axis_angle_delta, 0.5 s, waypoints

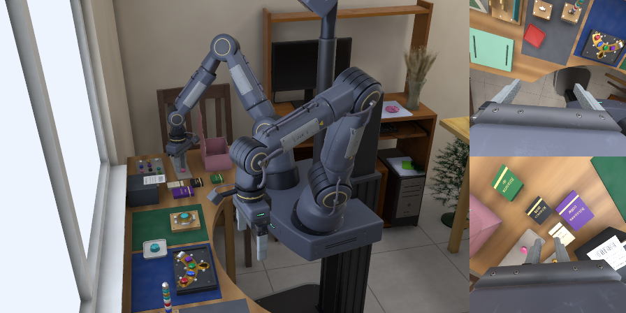R 353 -417 73, 0 0 -100, 75 66 0, 26. L 376 372 287, 0 0 -100, 0 -100 0, 110. Base. Camera 705 1190 972, -30 -83 -47, -93 36 -3

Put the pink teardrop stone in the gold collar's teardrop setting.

right position: -2.5 -8.6 -3.3; rotation: -0.03 -0.07 1.00 3.7
left position: 0.0 -0.1 0.0
